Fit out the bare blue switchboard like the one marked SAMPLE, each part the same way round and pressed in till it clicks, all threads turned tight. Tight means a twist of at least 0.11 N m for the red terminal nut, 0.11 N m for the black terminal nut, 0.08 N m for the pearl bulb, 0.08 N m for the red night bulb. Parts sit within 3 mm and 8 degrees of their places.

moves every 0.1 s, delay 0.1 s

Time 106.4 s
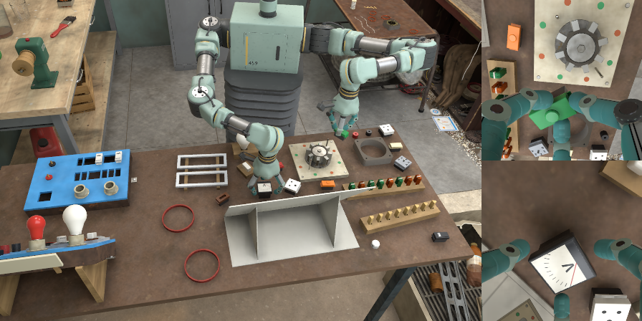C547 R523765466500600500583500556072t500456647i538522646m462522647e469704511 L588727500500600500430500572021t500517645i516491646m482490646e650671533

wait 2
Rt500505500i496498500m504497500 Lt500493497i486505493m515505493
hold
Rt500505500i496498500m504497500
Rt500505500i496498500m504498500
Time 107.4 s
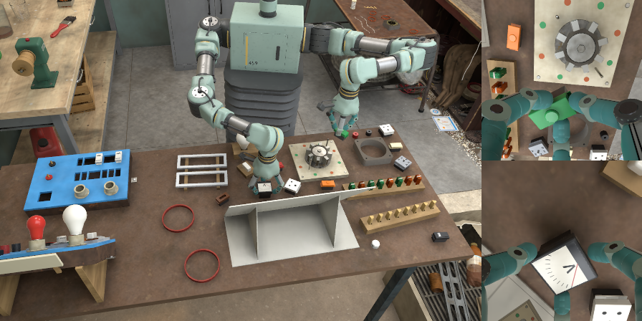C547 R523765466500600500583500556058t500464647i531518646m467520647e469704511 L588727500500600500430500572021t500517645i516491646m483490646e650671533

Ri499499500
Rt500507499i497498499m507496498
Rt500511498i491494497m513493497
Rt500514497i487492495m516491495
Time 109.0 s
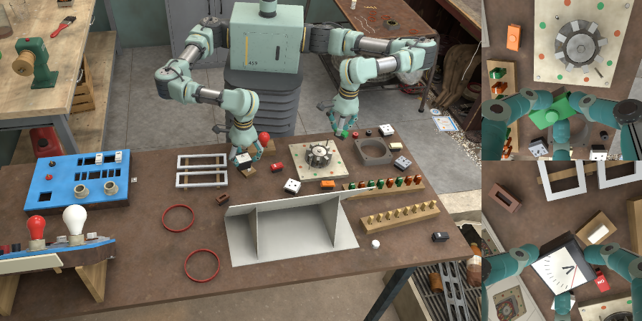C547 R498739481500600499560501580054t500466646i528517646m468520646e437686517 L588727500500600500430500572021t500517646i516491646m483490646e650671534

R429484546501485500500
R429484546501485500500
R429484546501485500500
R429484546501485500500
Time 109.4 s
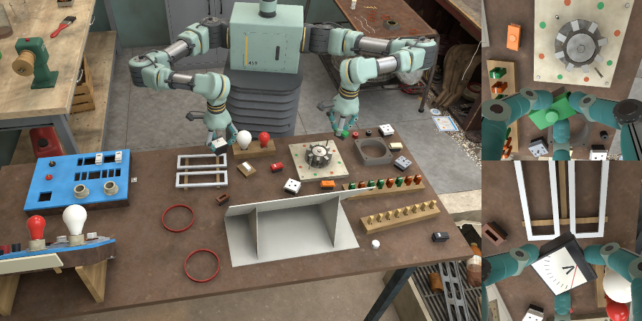C547 R477734495500600500546500589054t500466646i528517646m468520646e415683530 L588727500500600500430500572021t500517646i516491646m483490646e650671534

R429484546500485500500i488494496m514489496
R430484546500485500500
R434485543500486500500
R442486539501488500500
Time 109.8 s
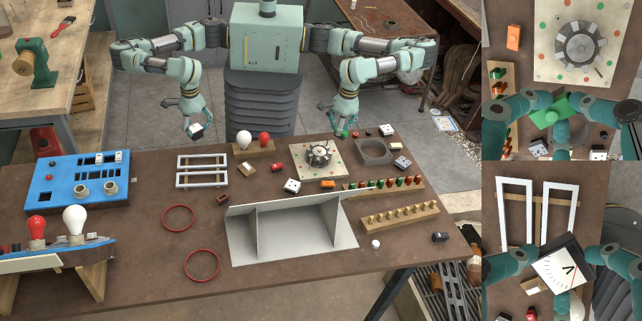C547 R455729509501600499532500595054t500466646i528517646m467519647e397680549 L588727500500600500430500572021t500517646i516491646m483490646e650671534

R457489529501491500500
R474493518
hold
R497498504500499501500
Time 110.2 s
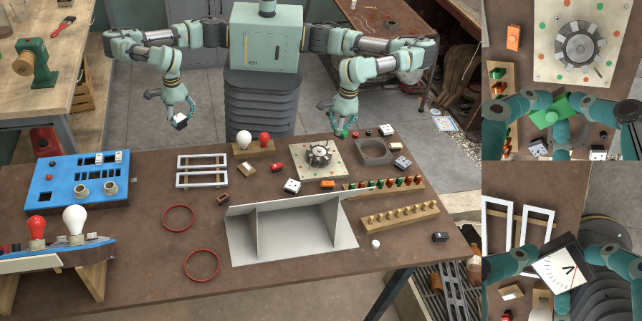C547 R444727516501600500524500597054t500466646i528517646m467519647e391679561 L588726500500600500430500572021t500517646i516491646m483490646e650671533

hold
R500498501
hold
B501498499
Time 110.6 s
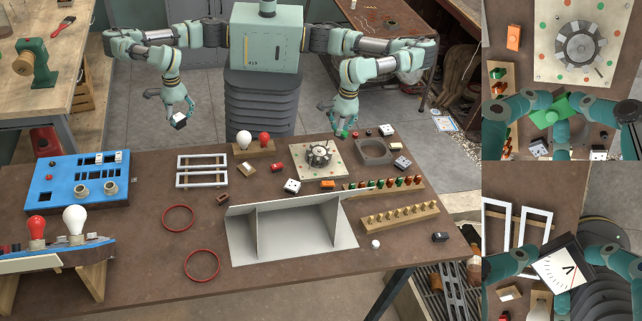C547 R444727516500600500524500597054t500466646i528517646m467519647e391679561 L588727500500600500430500572021t500517646i516491646m483490646e650671533

B503492497
B506484494
B510475491
L495498500 B513466488
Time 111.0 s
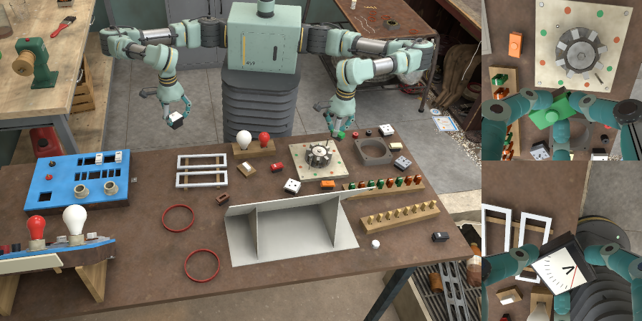C547 R437727516500600500525500597054t500466646i528517646m467519647e384679562 L581727498499600500431500573021t500517646i516491646m483490646e642671530

B516458486
B519452483
B521446481
B522441479
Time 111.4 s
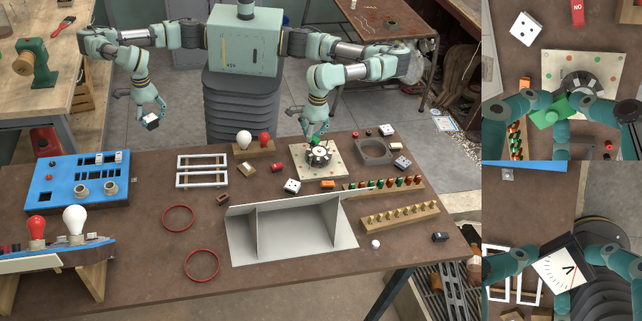C547 R411727515500600500530500595054t500466646i528517646m467519647e361679564 L554727490500600500435500576021t500517646i516491646m483490646e618671519

B523438478
R499499502 Lt500495497i484504492m516506492 B525435476
B525433476
Li484504493m515505493 B525433476
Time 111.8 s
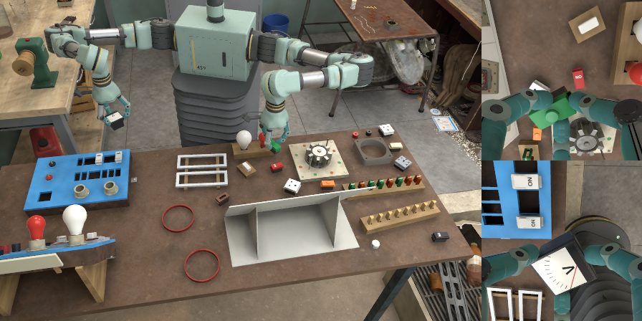C547 R377727516500600500537500593054t500466646i528517646m467519647e330679568 L518727481500600500440500580021t500517645i516490646m483490646e584671506

B525434476
B525436477
B523439479
B521444480
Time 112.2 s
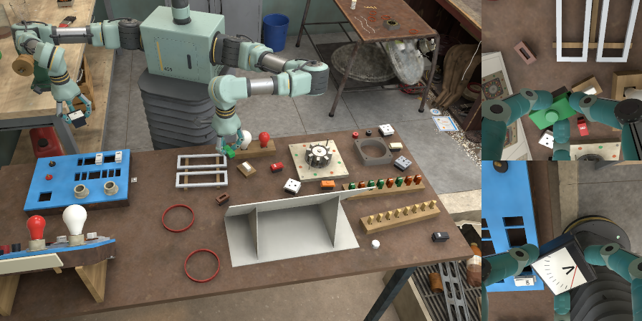C547 R343727520500600500543500590054t500466646i528517646m467519647e300679575 L481727475500600500446500584021t500517645i516490646m483490646e549671496

B519450482
B517456484
B514464487
B511472490
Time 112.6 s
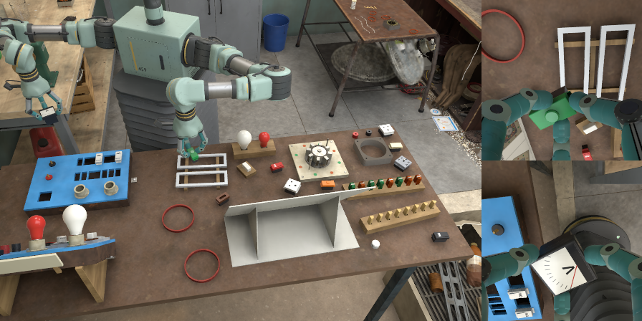C547 R319727524501600500547500588054t500466646i528517646m467519647e279679580 L455726473500600500450500587021t500517645i516490646m483490646e524671490

B508480493
B505488496
hold
hold
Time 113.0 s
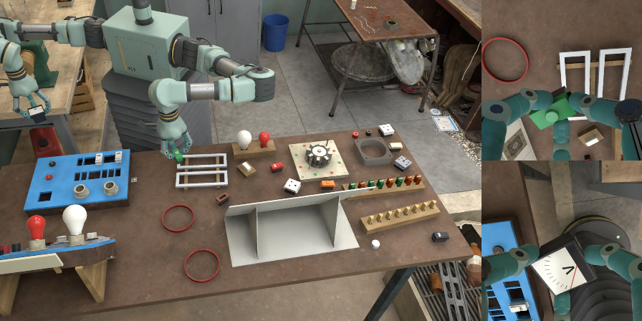C547 R312727525501600500548500588054t500466646i528517646m467519647e273679582 L447727472500600500451500587021t500517645i516490646m483490646e517671488

hold
hold
hold
L484503503500502500500
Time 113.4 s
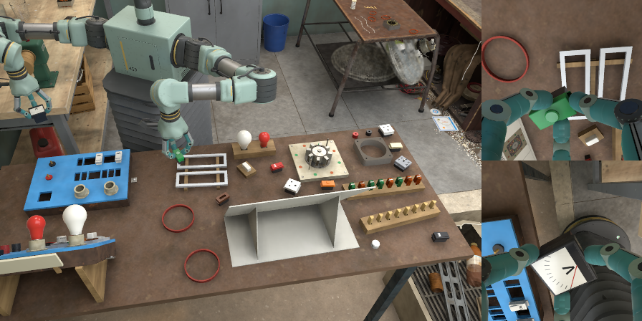C547 R313727525500600500548500588054t500466646i528517646m467519647e273679582 L448727472500600500451500587021t500517645i516490646m483490646e517671488

L469507505500504500500
Rt500512496i489493497m515491495 L450513508500507500500
L437517510499509500500
L427519511499510500500
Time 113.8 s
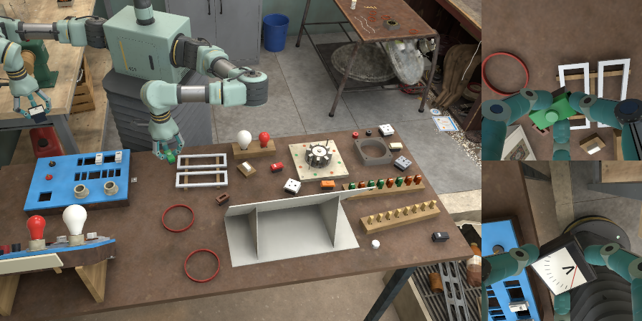C547 R313727525500600500548500588054t500466646i528517646m468520646e273679582 L436730474500600500456500590021t500517645i516490646m483490646e506671481

L423520512499511500500
L422520513500511500500t500496499
L422521513500511500500
L423521513500511501500
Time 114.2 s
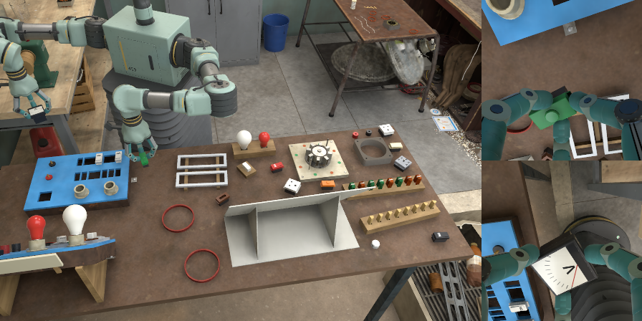C547 R313727525500600500548500588054t500466646i529517646m468520646e273679582 L412737477501600499467501594021t500517646i516490646m483490646e481673472

Ri488494496m514489495 L423521513499511501500i484505492
L425521512499511501500
L429522512499511500500
L441526510499510500500
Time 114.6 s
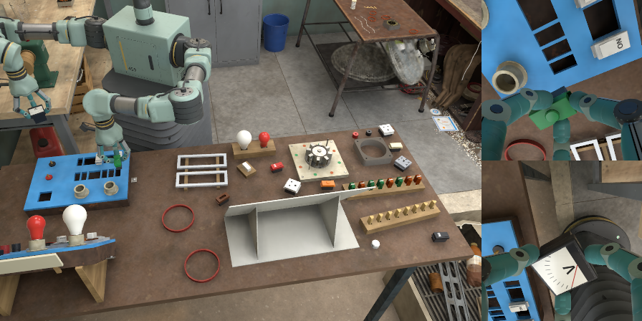C547 R313727525500600500548500588054t500466646i528517646m468520646e273679582 L388743481501600499478501598021t500517646i516491646m483490646e457677470

L456529508500509500500i485504493
L474527505500506501500
L488521503
L496513501
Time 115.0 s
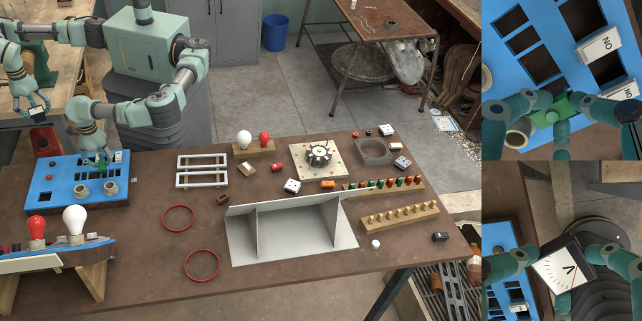C547 R312727525500600500548500588054t500466646i528517646m468520646e273679582 L377752483501600499486501599021t500517646i516490646m483490646e445682471

hold
hold
hold
hold
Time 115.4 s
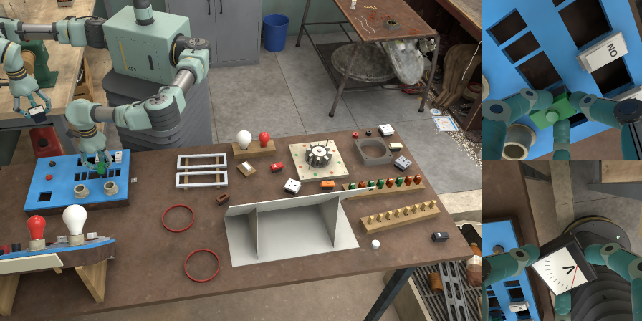C547 R313727525500600500548500588054t500466646i528517646m468520646e273679582 L376754483501600499486501599021t500517646i516490646m483490646e444683471

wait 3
L503499501
L504499500
hold
hold
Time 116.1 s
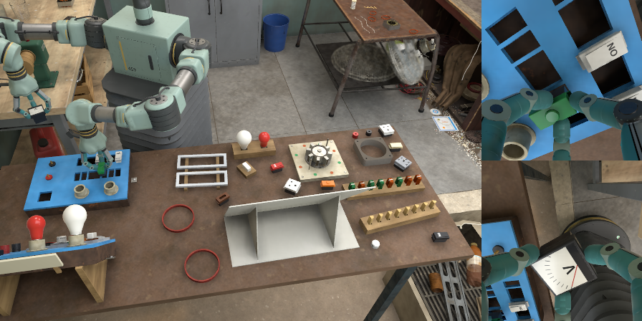C547 R313727525500600500548500588054t500466646i528517646m468520646e273679582 L377754482501600499486501599021t500517646i516490646m483490646e445683471

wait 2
L502499501501501500500
L502500501
Ri487495496m513488495 L502502501
L502504501501501500500
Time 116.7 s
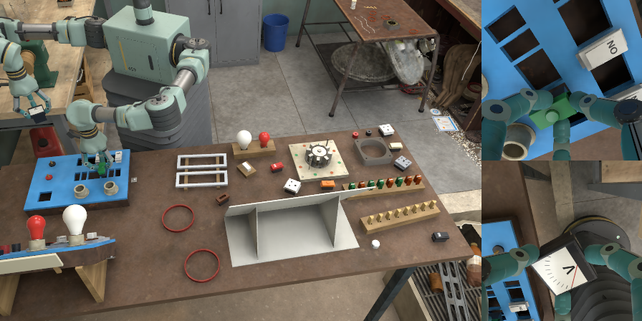C547 R313727525500600500548500588054t500466646i528517646m468520646e273679582 L377754482501600499487501599021t500517646i516490646m483490646e445683471

L502505500
Ri489494497m514490496 L501505500
L501504500
L501503501
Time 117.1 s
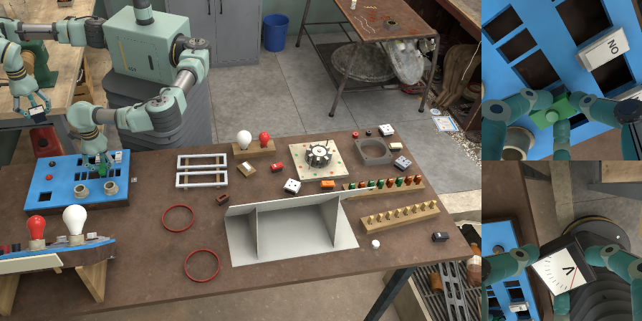C547 R313727525500600500548500588054t500466646i527518646m466519646e273679582 L377756482501600500487500599021t500517646i516490646m483490646e445685471

Ri490493496m516490495 L501502501
Lm516504493
hold
hold
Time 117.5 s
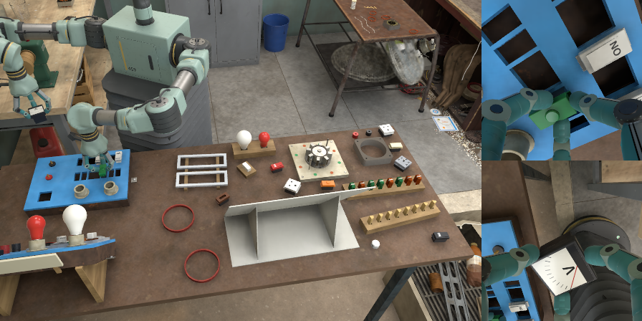C547 R313727525500600500548500588054t500466646i528518646m467520646e273679582 L377757482501600500487500599021t500517646i516491646m483490646e445685471

L502502501m515504493
L502505501
L502508501t499495498
L502510500
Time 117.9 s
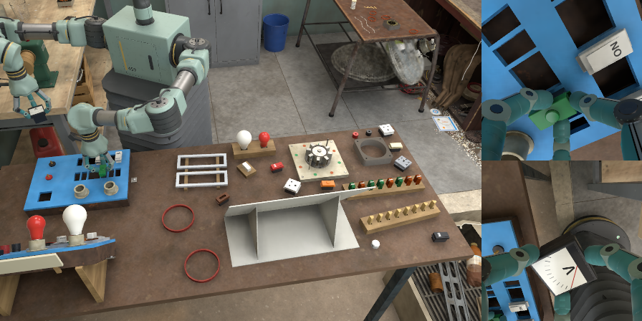C547 R313727525500600500548500588054t500466646i528518646m467520646e273679582 L377758483501600500487500599021t500517646i516491646m483490645e445686471

hold
hold
hold
L502501500t500496498i488503495m511503495
L502500500t500499500i496501499m504501499
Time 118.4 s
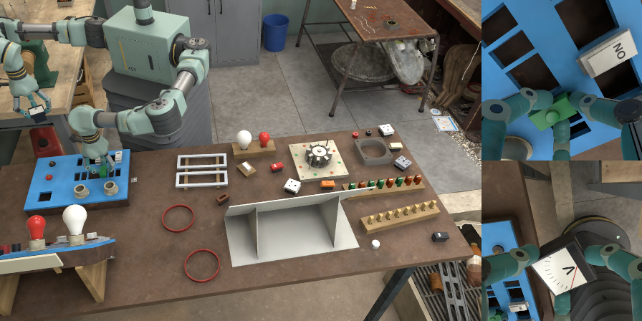C547 R313727525500600500548500588054t500466646i528518646m467520646e273679582 L377759482501600500487500599024t500519646i518491646m481490645e445687471

Lt500501500i501500500m499500500
L502499500t500502500i502499500m498499500
Lt500503500i502498500m498498500
Lt500504500i503497500m497497500
L501494501
L501490501m500499500
L501485499t500503500m500500501
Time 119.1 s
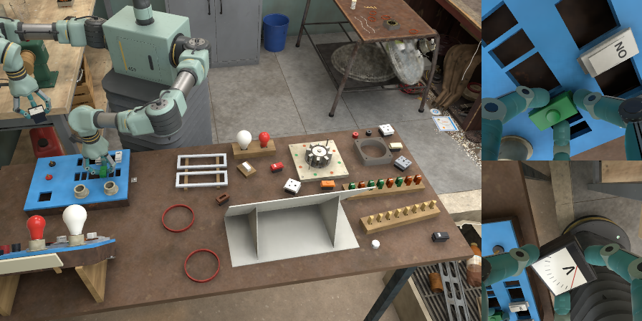C547 R313727525500600500548500588054t500466646i528518646m467520646e273679582 L377759482501600500487500599031t500523646i521488646m479487645e445686471

L502483497i501499500m500500501
L503486494500500501500m499500501
L503490492
L503494493
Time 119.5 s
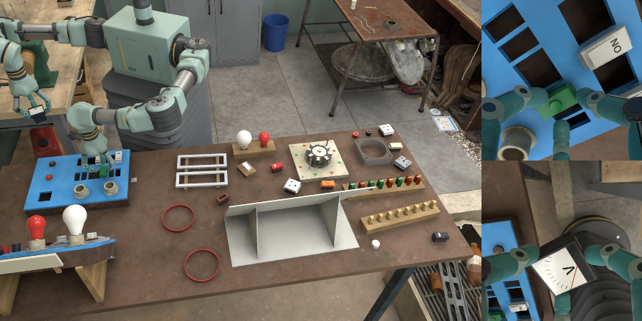C547 R313727525500600500548500588054t500466646i528518646m467520646e273679582 L377755481501600500487500599034t500525646i522487646m478487646e446683471

hold
hold
hold
hold
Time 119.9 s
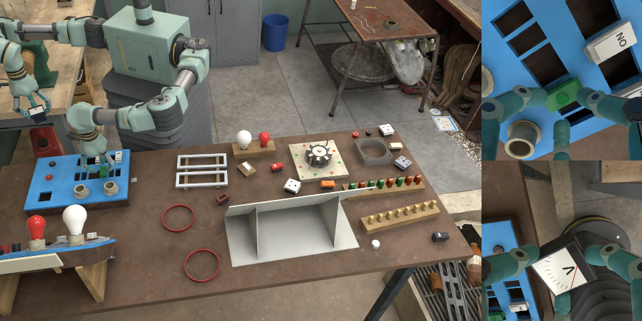C547 R313727525500600500548500588054t500466646i528518646m467520646e273679582 L378754480500600500487500599034t500525646i522487646m478487646e447683471

L499499500500513500500t500496500i497502500m504502500
L497499500500527500500
L495499500500539500500t500496500m504502500e491497502
L495499500500542500500t500496500i497502500m504503500
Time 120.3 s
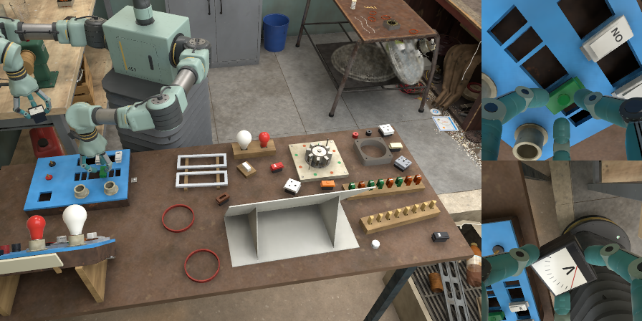C547 R313727525500600500548500588054t500466646i528518646m467520646e273679582 L377754479500600500508500600027t500522646i519489646m482489647e445682471

L496499500500532500500t500496500i497502500
Ri490493497m516491496 Li497502500
L500502501t500498499i497501499m503502498
L501505501500503501500t500495498i493504497m508504496
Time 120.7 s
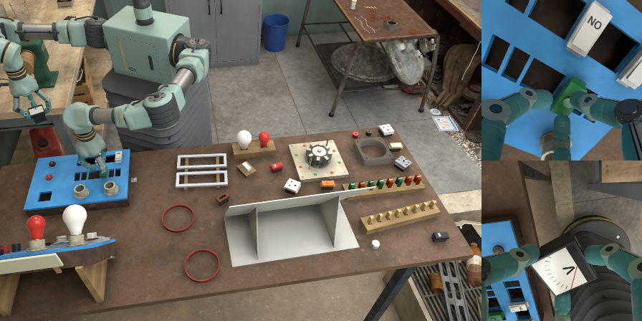C547 R313727525500600500548500588054t500466646i528517646m468520646e273679582 L375754479500600500535500594020t500518646i516491646m485491646e444681471

L502508501t500499500i499500500m502501500
Ri488494496m514490495 L502510501t500497499i496503498m505502498
L502510500t500494497i492505496m508504496
L501510500t500502501i502499502m496498502
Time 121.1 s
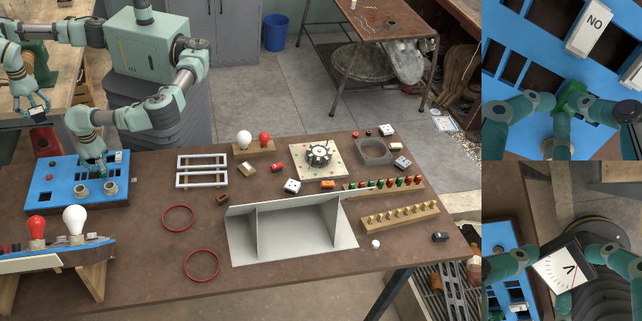C547 R313727525500600500548500588054t500466646i528517646m468520646e273679582 L375757479500600500536500593010t500514645i511494644m490494644e444683471

L501511500t500504502m494497503
L501513501t500505503m493497504
L501514501t500506503m492496504
L501513500t500506504m491495505
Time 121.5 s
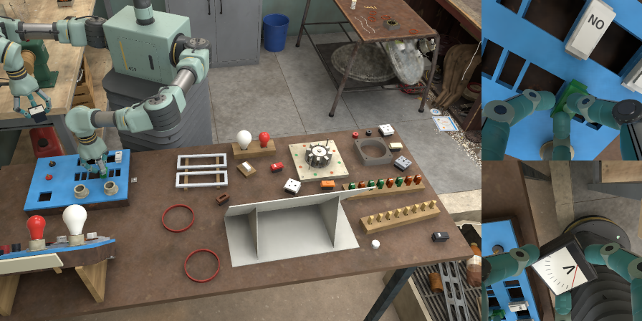C547 R313727525500600500548500588054t500466646i528517646m468520646e273679582 L375758479500600500536500593013t500514644i515492647m489493644e444684471

Rm514489496 L501512500t500507504
Lt500508505m490495505
Lt500509505
Lt500510505m489495505
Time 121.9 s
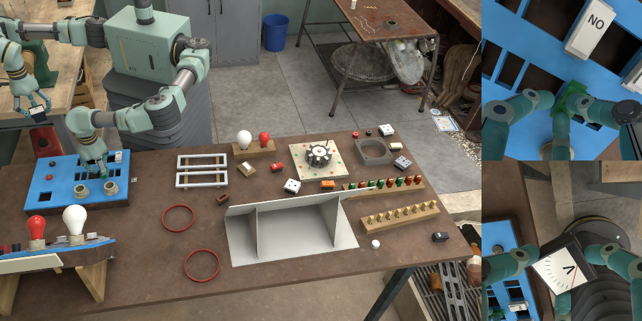C547 R313727525500600500548500588054t500466646i528517646m468520647e273679582 L375758479500600500536500593013t500513645i515492647m489493645e444684471

Lt500511506m488495506
Lt500512506m487494506
R502498497 L501511501499499500500t500517506i504498500m483492506
R505498486500502500500 L501505501499493500500t500527504i510494500m474486504
R509497470500504500500 L503497501499485500500t500529504m472485504
R515497450500506500500 L513484501500476500500t500530503m473484503
